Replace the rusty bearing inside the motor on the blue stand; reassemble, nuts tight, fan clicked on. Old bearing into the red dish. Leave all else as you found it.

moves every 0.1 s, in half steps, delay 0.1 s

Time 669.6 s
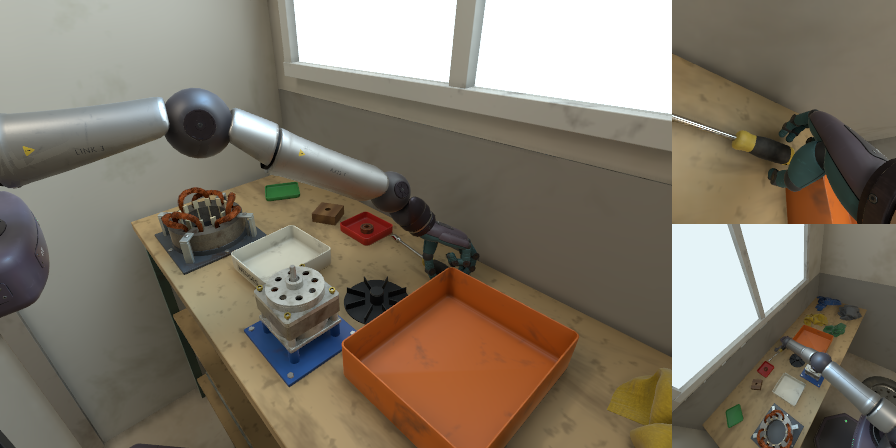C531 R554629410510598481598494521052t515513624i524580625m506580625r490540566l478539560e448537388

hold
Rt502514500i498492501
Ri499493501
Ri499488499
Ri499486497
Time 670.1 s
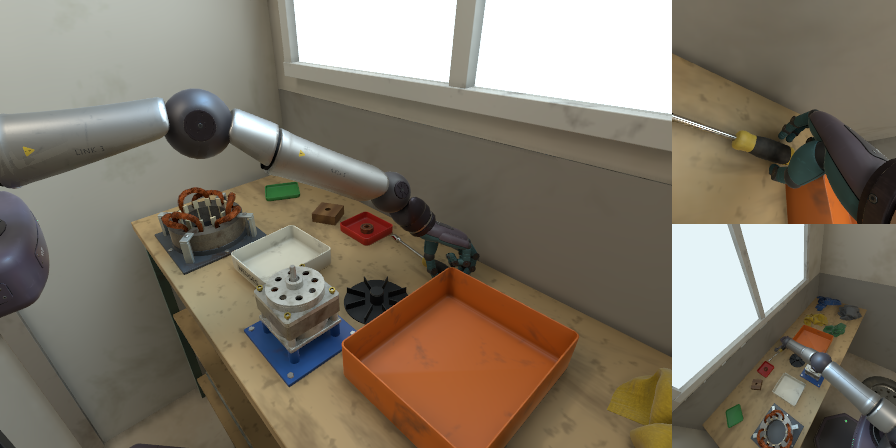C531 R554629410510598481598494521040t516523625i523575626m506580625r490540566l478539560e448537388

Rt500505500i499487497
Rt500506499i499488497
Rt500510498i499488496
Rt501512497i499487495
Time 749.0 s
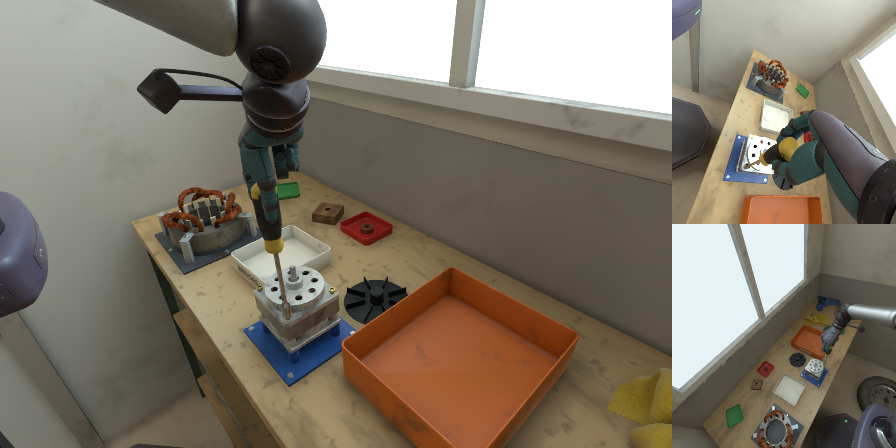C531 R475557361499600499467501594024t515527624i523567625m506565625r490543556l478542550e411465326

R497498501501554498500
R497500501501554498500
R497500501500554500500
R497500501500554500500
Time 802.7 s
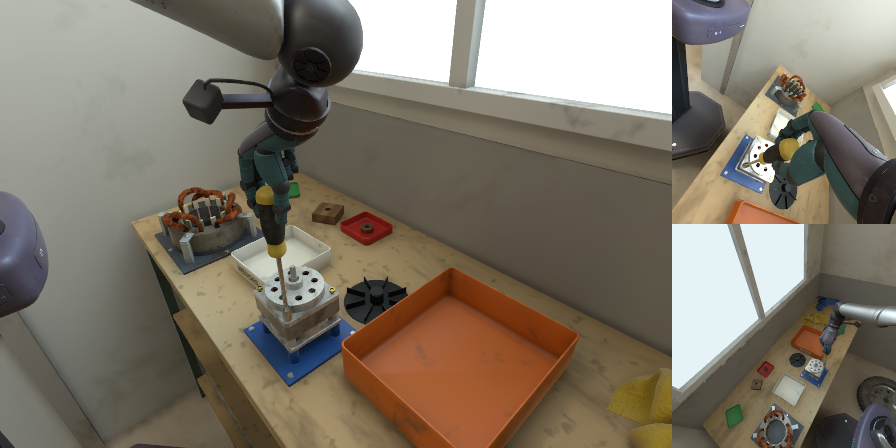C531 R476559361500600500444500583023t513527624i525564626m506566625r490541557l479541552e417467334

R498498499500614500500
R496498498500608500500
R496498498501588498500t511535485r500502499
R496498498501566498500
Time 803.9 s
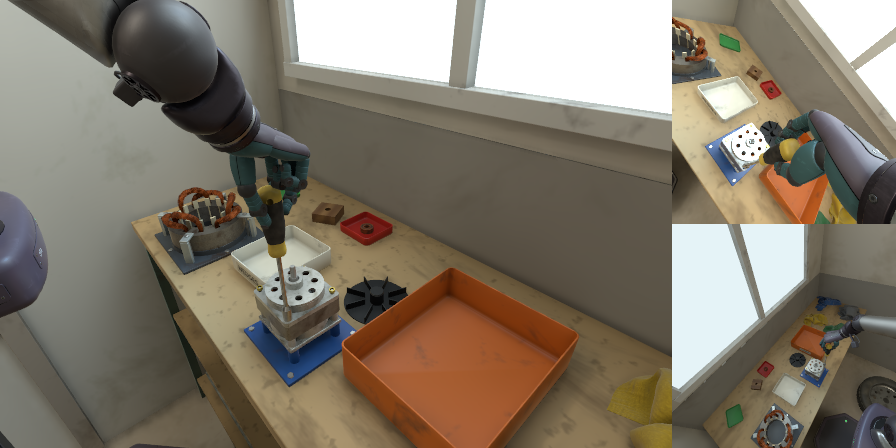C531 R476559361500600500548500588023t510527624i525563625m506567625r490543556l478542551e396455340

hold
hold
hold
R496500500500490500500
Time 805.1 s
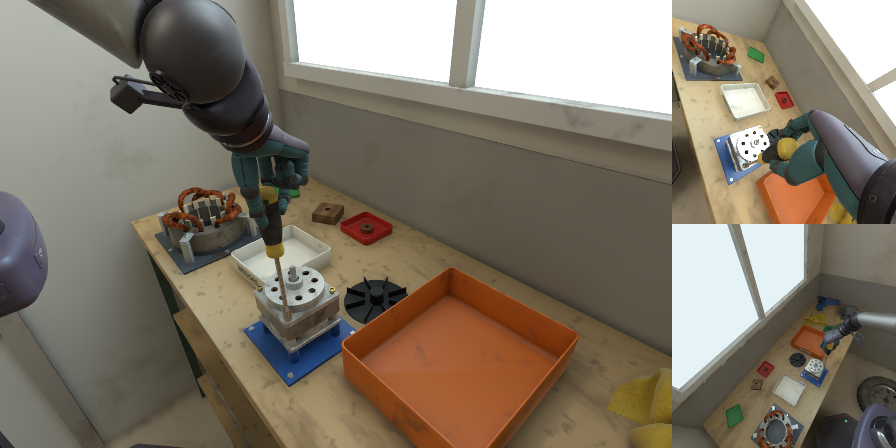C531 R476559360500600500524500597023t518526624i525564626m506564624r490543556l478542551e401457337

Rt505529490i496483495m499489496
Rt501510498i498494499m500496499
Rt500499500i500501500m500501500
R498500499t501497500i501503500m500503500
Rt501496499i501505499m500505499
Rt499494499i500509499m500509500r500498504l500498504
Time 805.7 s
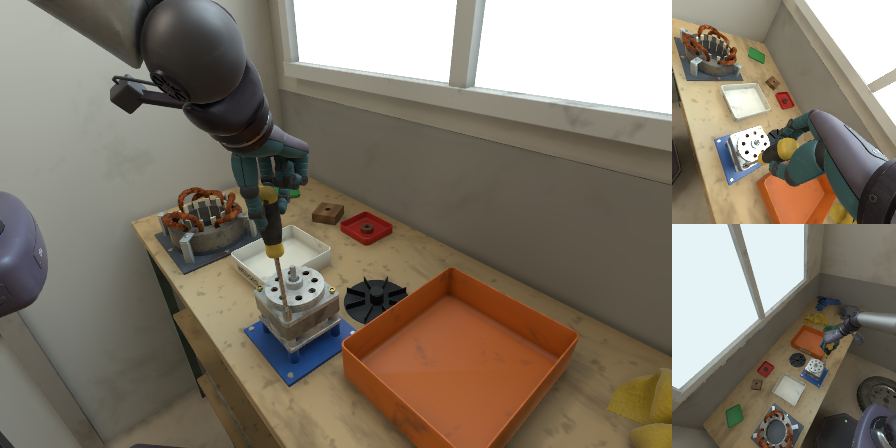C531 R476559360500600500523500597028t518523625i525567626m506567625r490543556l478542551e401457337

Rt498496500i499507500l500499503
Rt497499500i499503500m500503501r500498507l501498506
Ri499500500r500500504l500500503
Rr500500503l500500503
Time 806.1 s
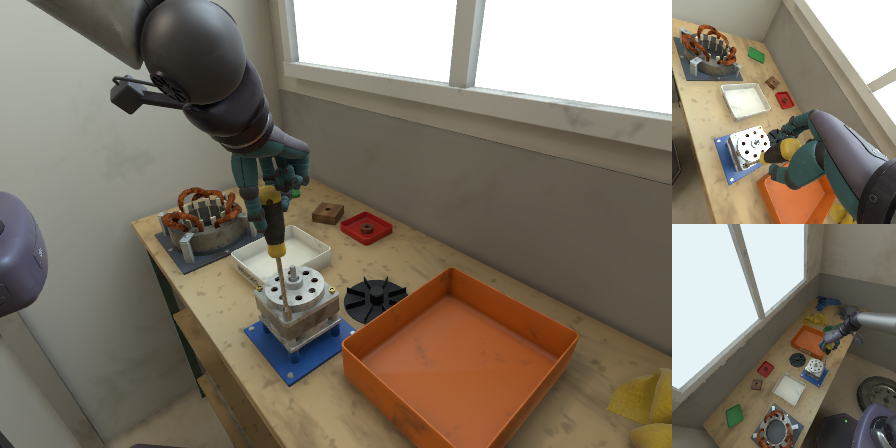C531 R476559360500600500523500597039t516519624i524573625m506574625r490541561l478540556e401457337

Rr500500502l500500502
Rr500500502
Rr500500502
Rr500500502l501500501
hold
Rr500499501
Rl500499501
hold
R498500499
hold
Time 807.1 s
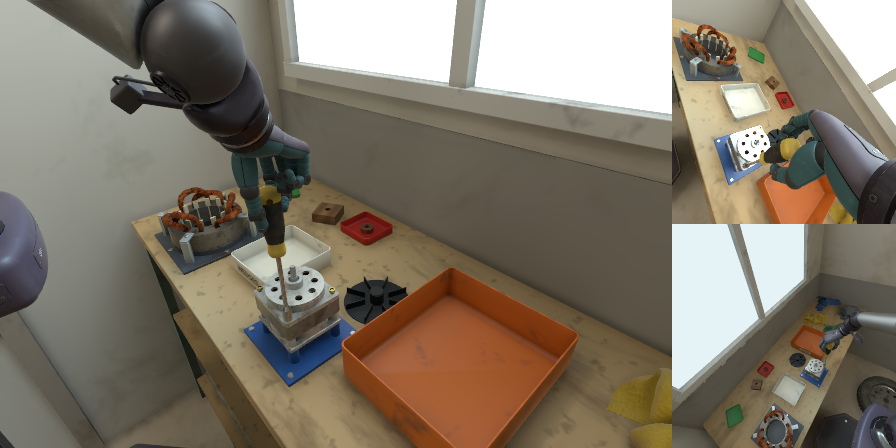C531 R476559360500600500523500597038t515520624i524573625m506573625r490540566l479539560e401457337

hold
Rt500504500i500495500m500495500
hold
Ri500495500m500495500
Rt500503500i500495500m500495500
Rt500503500i500495500m500495500
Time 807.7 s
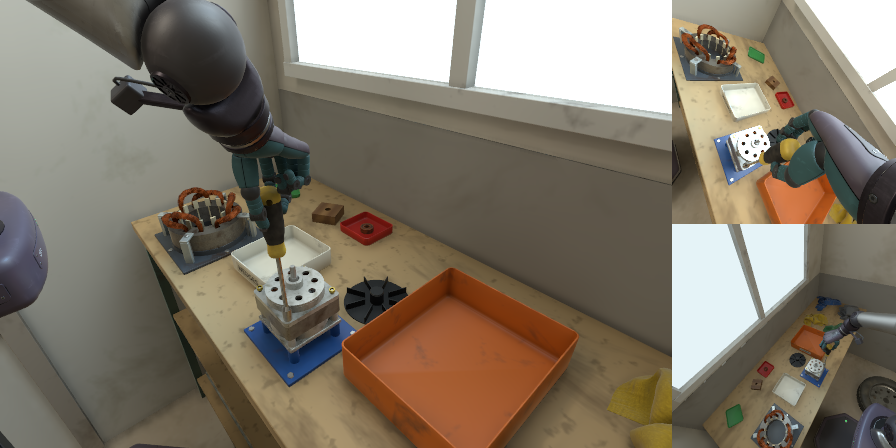C531 R476560360500600500523500597030t515523624i524568625m506569625r490540566l479539560e402457337

Rt500499500i500495500m500500499
Ri500495500m500501499
Rt500505499i499499499m500497499l500500499
Rt501513498i499497499m500493499r500500498l501501498
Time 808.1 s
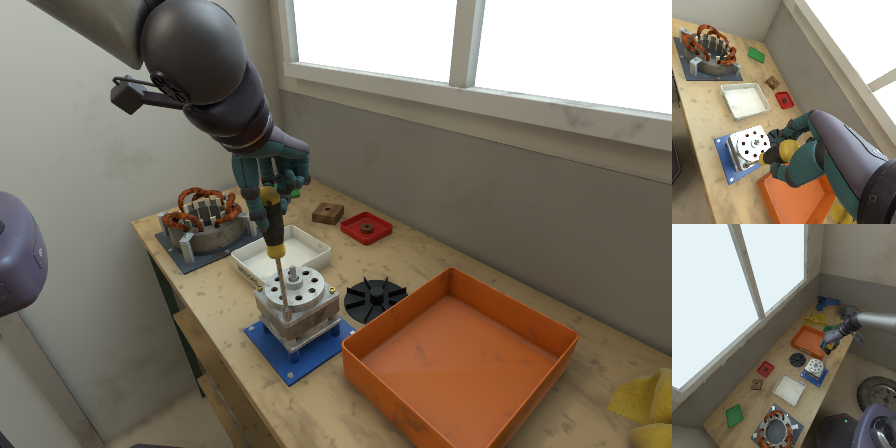C531 R476559360500600500523500597029t515522624i524563626m507567625r490540566l479539560e402457337

Ri499498499r500500497l501500497
Rt501512498i499495499r500500497l501501497
Ri499494498m499493497r500500497
Rt501512497r500500497l500500498
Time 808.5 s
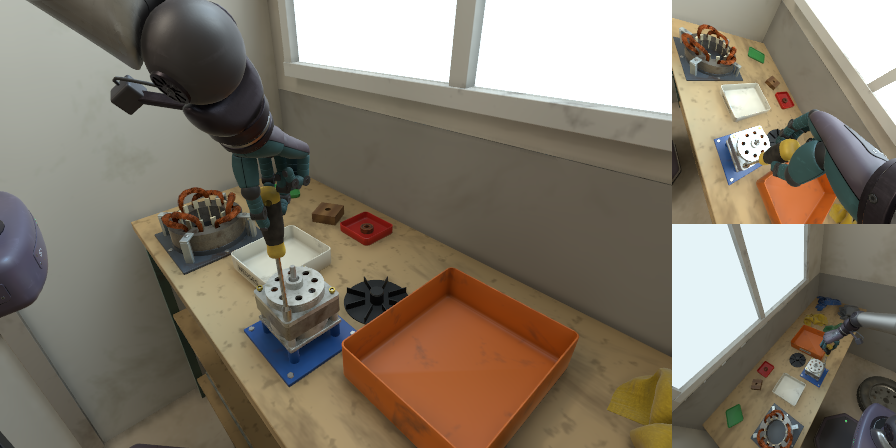C531 R476559360500600500523500597026t515525624i524564625m507566625r490540563l479540556e402457337

Rr500500497l500500498
Rt501513497r500500497l500500498
Rm500493498r500500497l500501498
R498498499l500501498
Rt501514497r500501498l500501498
R498496499i499494498l500501498
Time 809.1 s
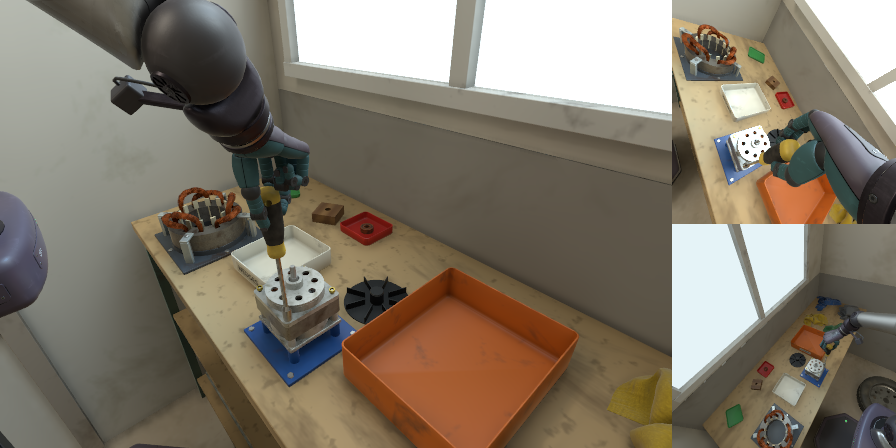C531 R476559360500600500523500597025t515525624i524564625m506566625r491540558l479541552e402457337

R498492499m500492497
R498488499t501515496r499501499l500501499
R498486499t501516496i499493498m500491497
R498482499r499501499
R498482499r500502499
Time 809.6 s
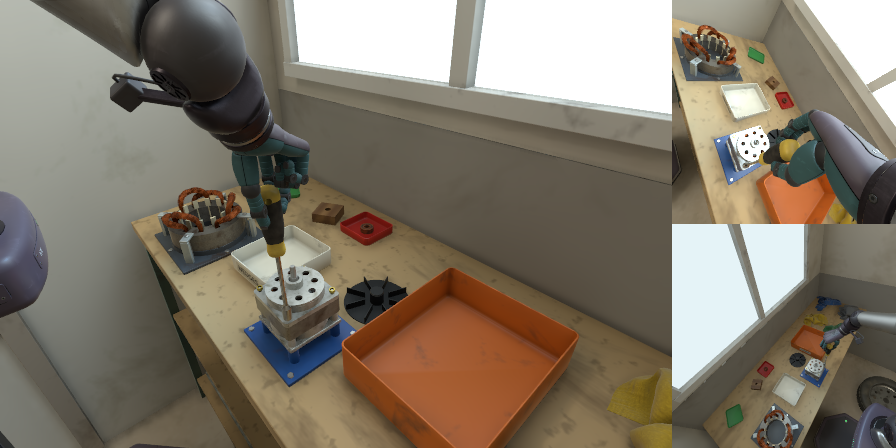C531 R476559360500600500523500597025t515525624i523564625m506566625r490541557l478542551e401457337

R498486499
hold
R498494499
hold
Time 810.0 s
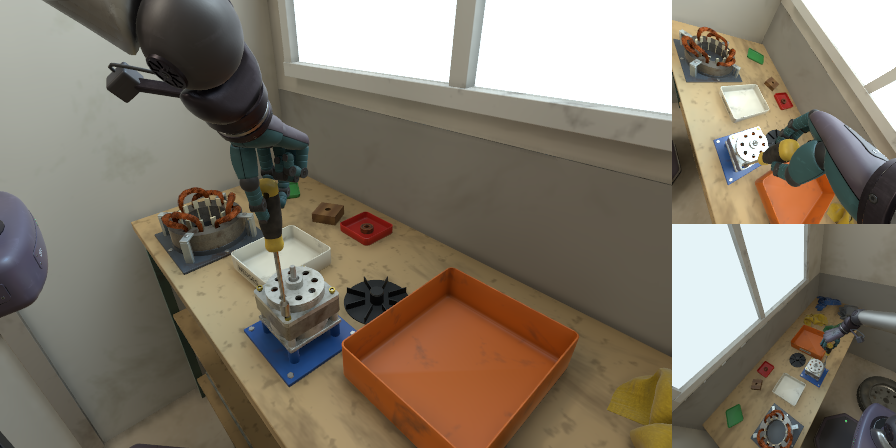C531 R476557360500600500523500597024t515525624i524564625m506565625r490543556l478542551e400456338

hold
hold
R494476504500482500500
R488456512500458500500
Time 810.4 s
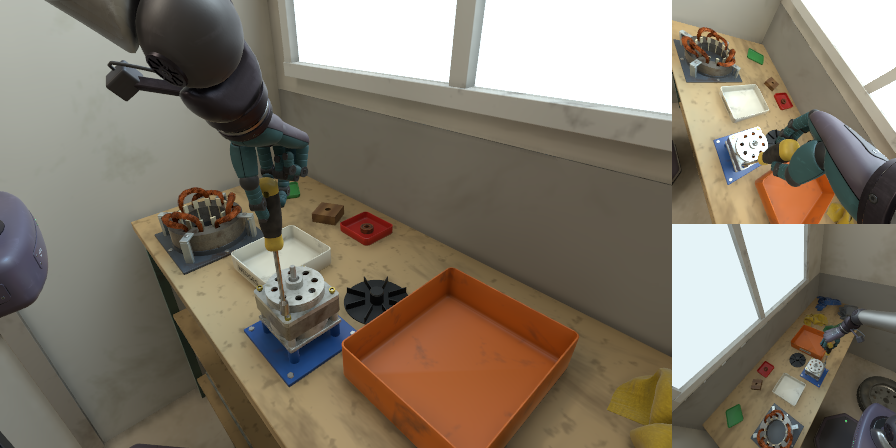C531 R476556360500600500523500597024t515525624i524564625m506565625r490543556l478542551e400456338

R469454534498422499500
R450468556498392499500
R435486576498372499500
R429496584498364499500
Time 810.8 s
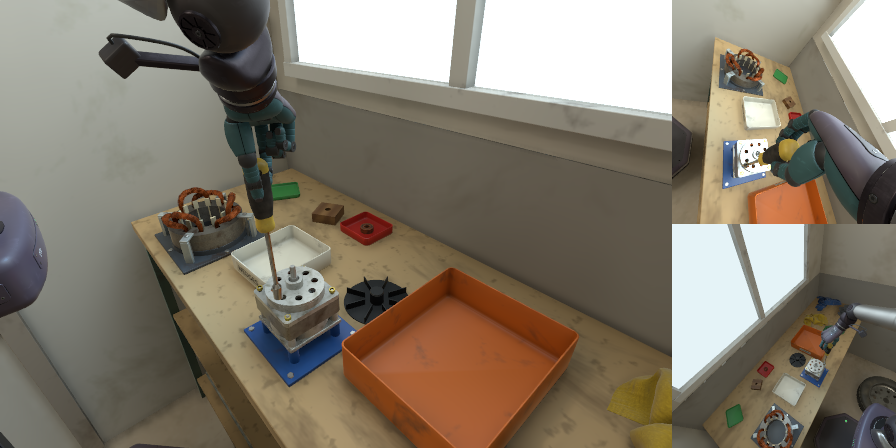C531 R472551366501600500485501599024t515525624i524564625m506565625r490543556l478542551e401457338

R435506576497374501500
R447516559499392502500
R466528537499420502500
R480532520500444500500
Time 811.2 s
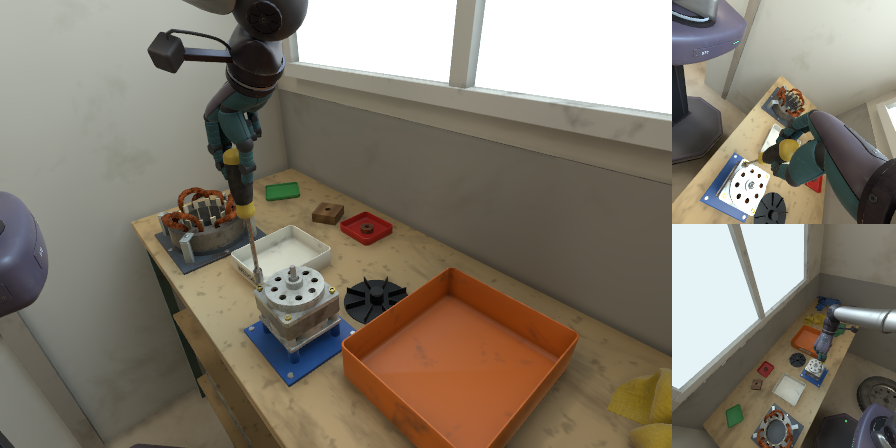C531 R463552377501600499428502570024t515525624i524564625m506565625r490543556l478542551e408460340

R490528507500468500500
R495518502
hold
R498504499
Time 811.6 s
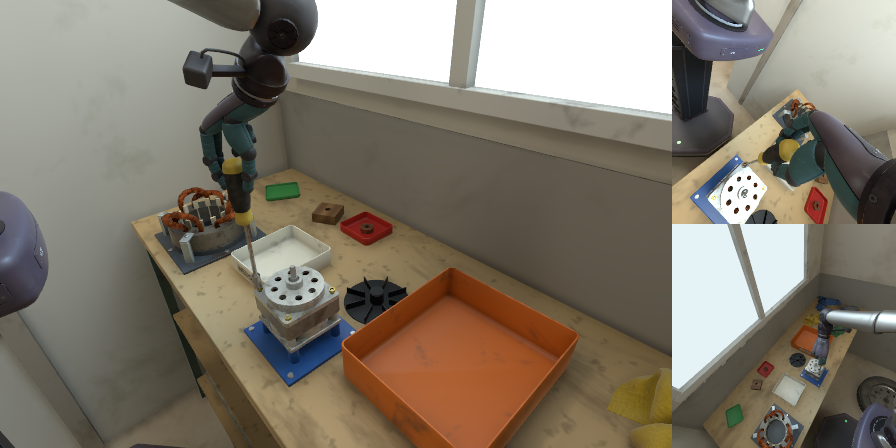C531 R461556378501600499417501555024t515525624i524564625m506565625r490543556l478542551e413462341

hold
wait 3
R499500502
hold
R501500503
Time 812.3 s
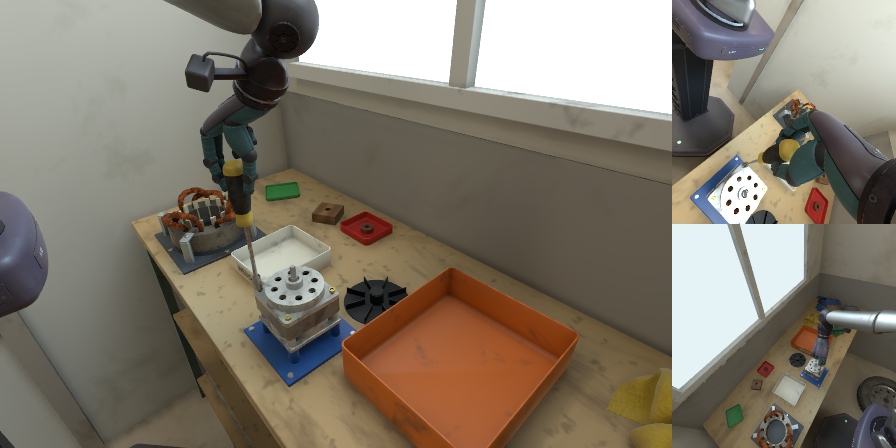C531 R461557378501600499417501555024t515525624i524564625m506565625r490543556l478542551e413462341

R499500502t502516496m499491496
hold
R498502499
hold
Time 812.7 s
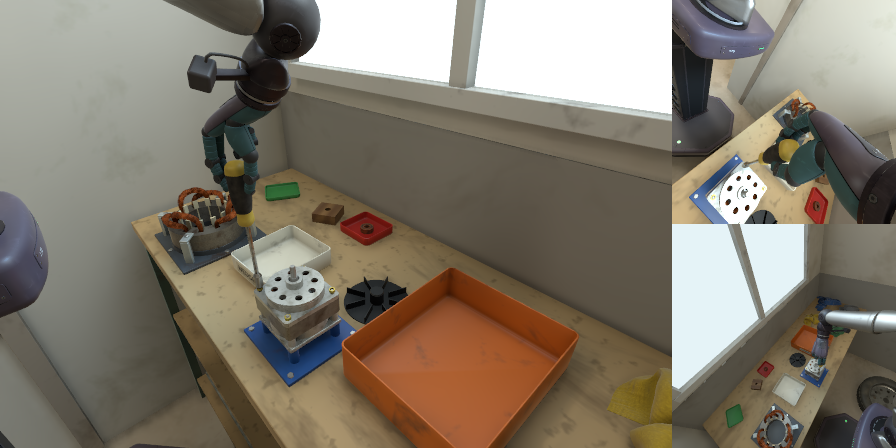C531 R462557379501600499417501555024t516525624i524564625m506564625r490543556l478542551e414463342

R498504499
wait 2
R498504499
hold
R498498499t500516496m500492497
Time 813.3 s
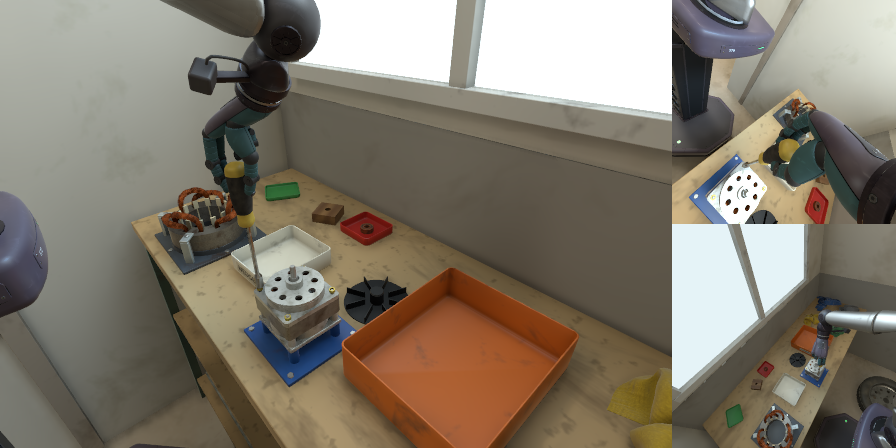C531 R462557379501600499417501555024t516525624i524564625m505564625r490543556l478542551e414463342

hold
hold
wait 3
R496496498
R496492498
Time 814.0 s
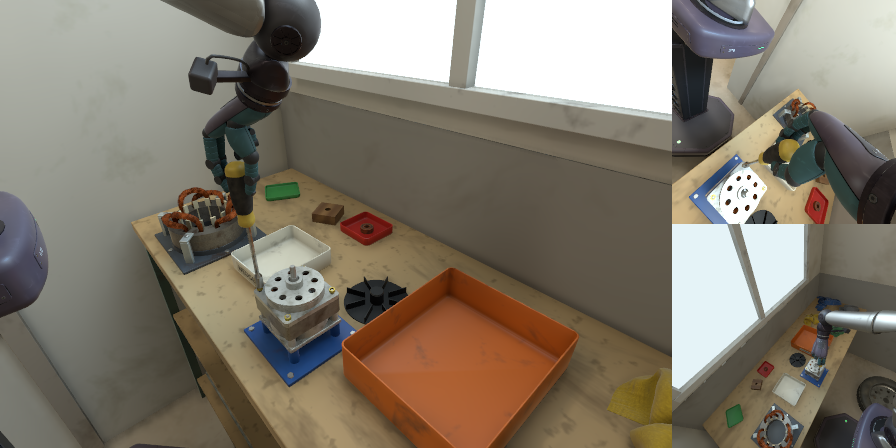C531 R462557379501600499417501555024t515525624i524564625m505564625r490543556l478542551e414463342

R495490496
R496490494
hold
hold
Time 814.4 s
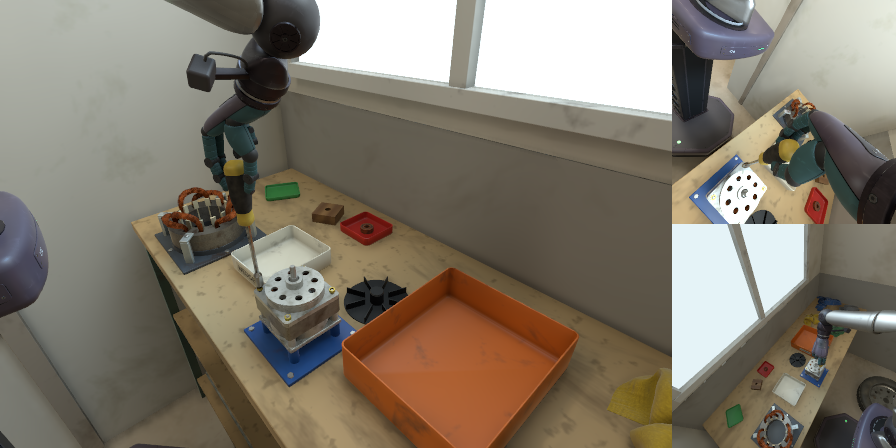C531 R462556379501600499417501555024t515525624i524564625m505564625r490543556l478542551e413462342

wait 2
R497500497
R497502497
R498502495
R497502497
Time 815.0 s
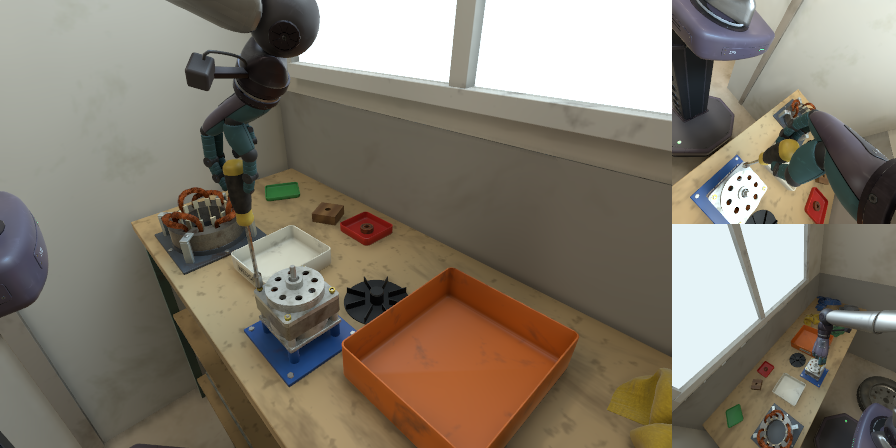C531 R461556378501600499417501555024t515525624i524564625m505564625r490543556l478542551e413462341

R499502497
R498502499t499516496
R498502499
R498502499
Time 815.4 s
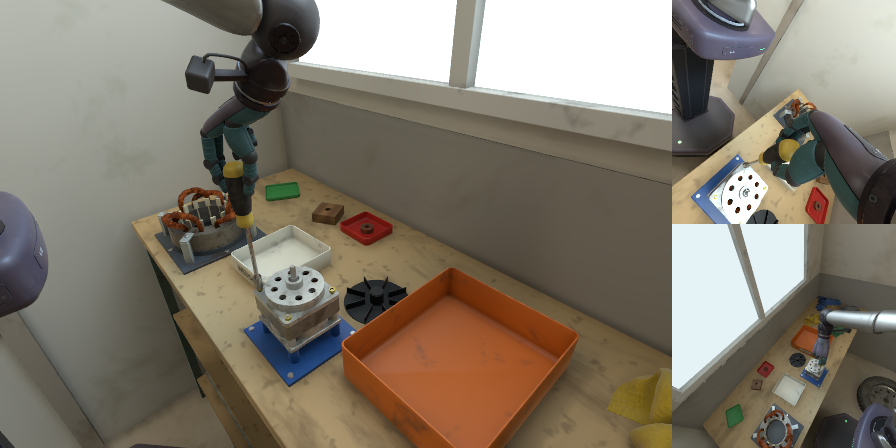C531 R462557378501600499417501555024t515525624i524564625m505564625r490543556l478542551e413463341

R496504498
R496504498
R498506499
R498498499
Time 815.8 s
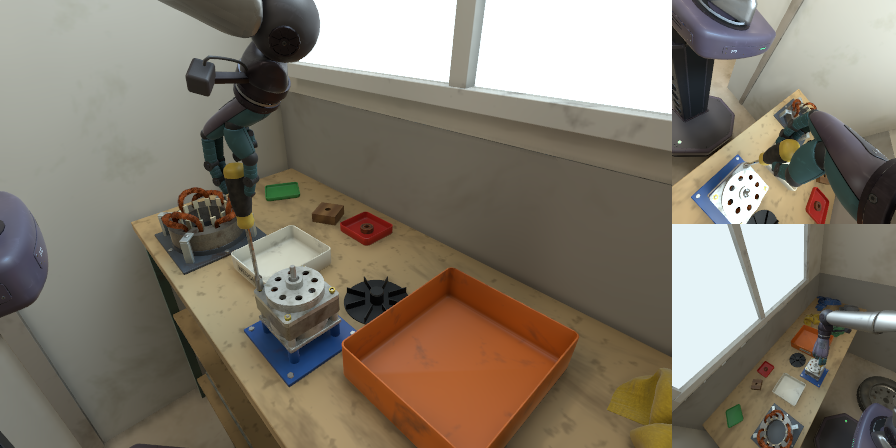C531 R461557378501600499417501555024t514525624i523564625m505564625r490543556l478542551e414463341

hold
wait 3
Rt502516496
Rt502519495i499492498m500490496
R503500493505506504500t502522493i499491497m500489495
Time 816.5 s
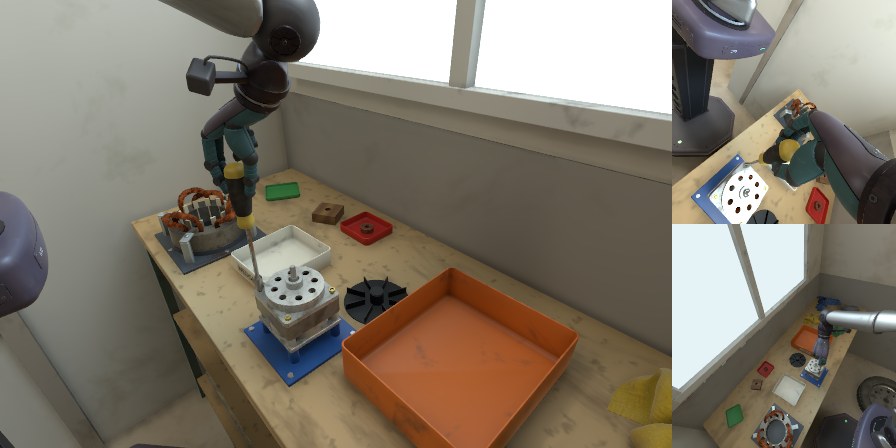C531 R462557378501600499417501555024t514525624i524564625m505564625r490543556l478542551e414463341

R511500485507512508500t502523493i499490497m500488495
R517500481508522510500t502524492i498489497m500487494
R518500480508530510500i498489497
R513500486505538509500
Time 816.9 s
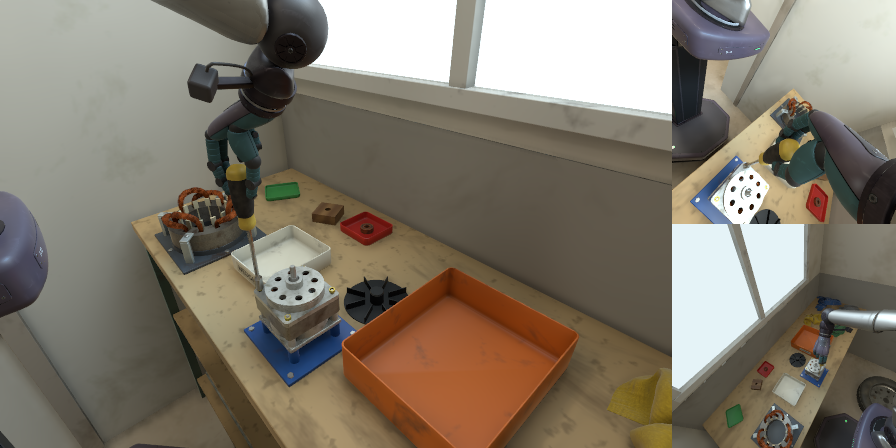C531 R463557376497600502420497561023t514526624i524564625m506564625r490543556l478542551e415464340

R506502492502546505500
R502500496500550504500
R498500499498552504500
R500500500497554503500
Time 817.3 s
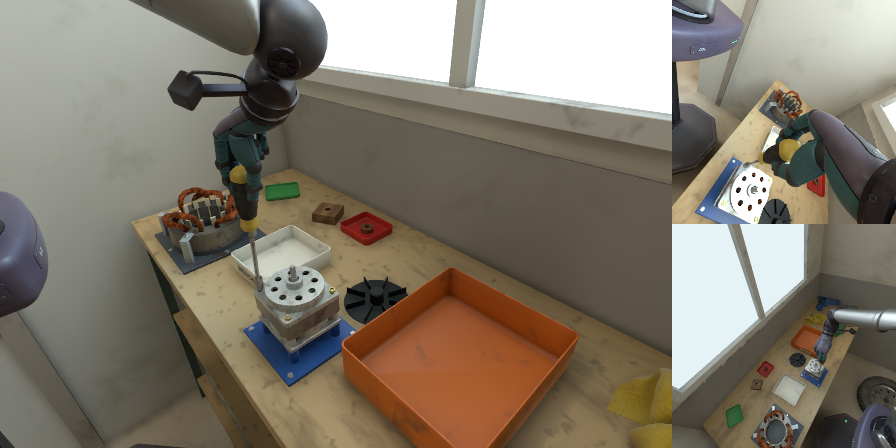C531 R465557375495600505437493577023t514526624i524563625m506564625r490543556l478542551e414464338

R497500501497554503500
R498500499497554503500
R498500499497554501500
R498500499497554501500
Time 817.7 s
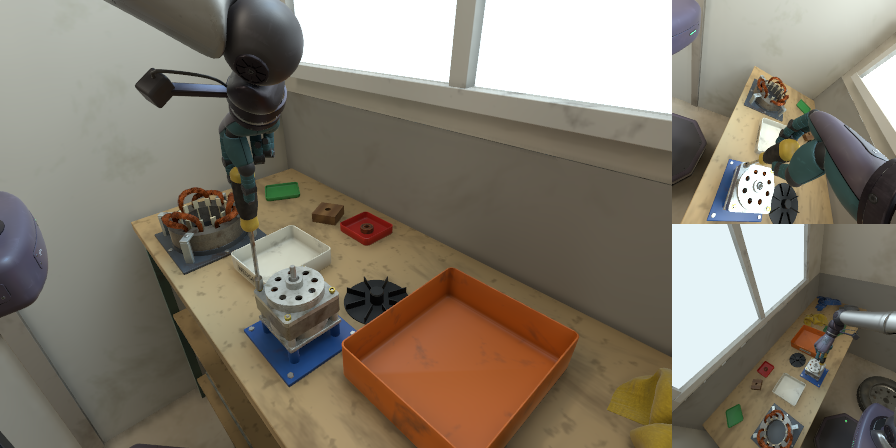C531 R465558375494600505460493592023t514526624i524563625m506564625r490543556l478542551e410461337

R500500500497552503500
R500500500497552503500
R500500500497552503500
R498498499497554503500
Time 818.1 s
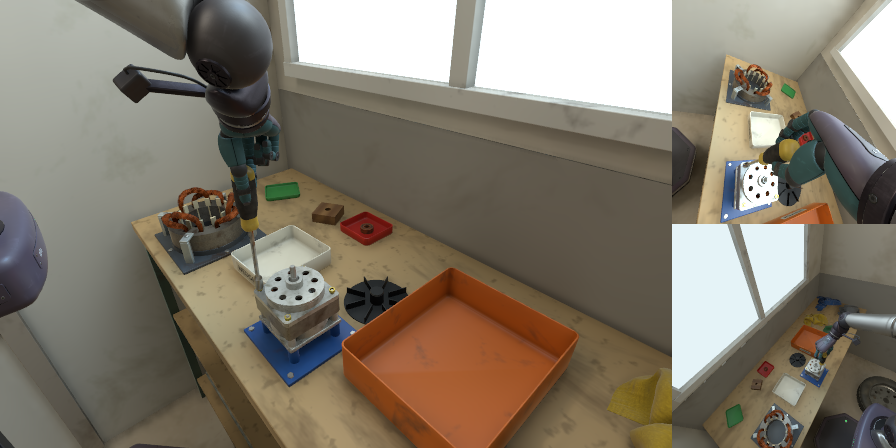C531 R465557375494600505487495599023t514526624i524563625m506564625r490543556l478542551e404458338

R497498501497552503500
R494500504495542498500
R490498508494528495500
R483498514491512491500
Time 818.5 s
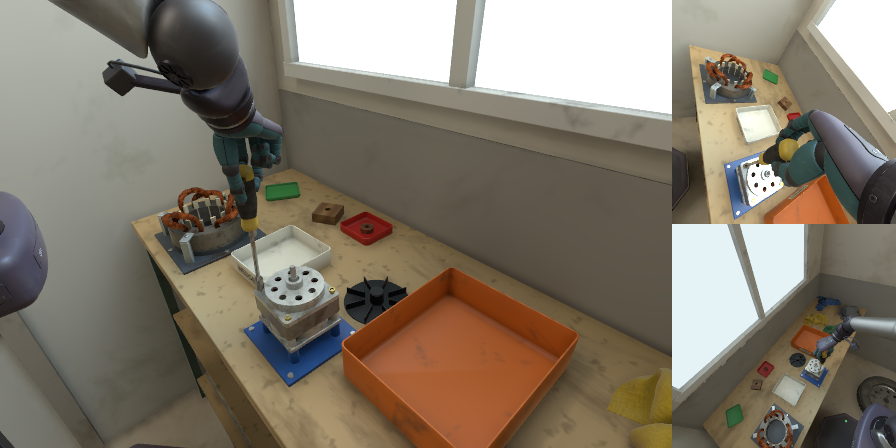C531 R465557376494600504513497599023t514526624i524563625m506564625r490543556l478542551e398455341

R482500516492498490500
R483500514493492492500
R487500509494488493500
R490500507
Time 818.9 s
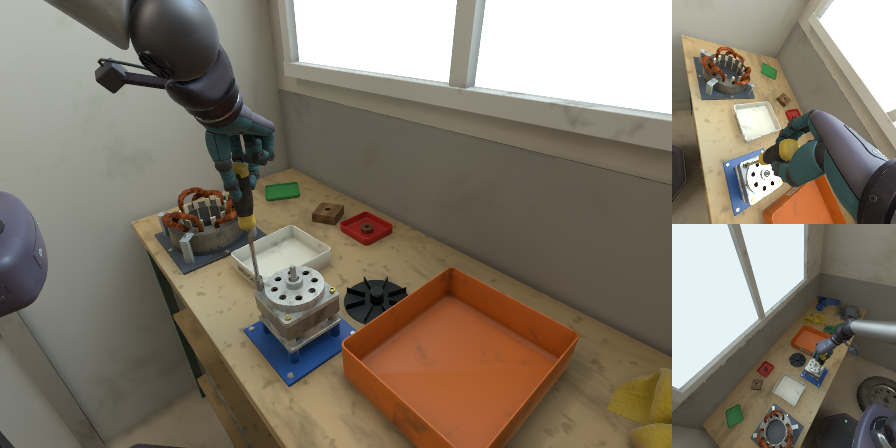C531 R463557378499600500514500599023t514526624i524563625m506564625r490543556l478542551e393453343

Rt503524493m500487495
hold
R498500499
hold
hold
